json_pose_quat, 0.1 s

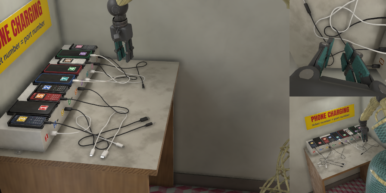R 713 -567 101, -7 -6 -100, 80 -59 -2, 30. Base. Camera 825 929 802, -11 -85 -52, -99 15 -4
{"arm": {"position": [0.713, -0.567, 0.101], "rotation": [0.010, 0.891, 0.451, -0.045], "gripper": 0.030}, "base": [0.000, 0.000, 0.000]}

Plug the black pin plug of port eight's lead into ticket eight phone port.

{"arm": {"position": [0.692, -0.529, 0.088], "rotation": [0.017, 0.810, 0.585, -0.043]}}
